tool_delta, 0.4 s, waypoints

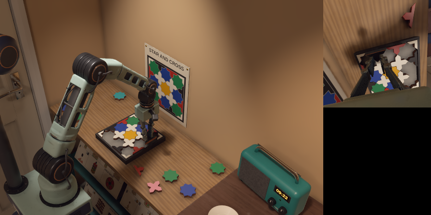R -60 1178 1284, 0 100 1, -74 0 -67, 19. Base. Camera 1241, 0 62 78, 100 0 0

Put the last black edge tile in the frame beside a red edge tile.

R502501510500500501491
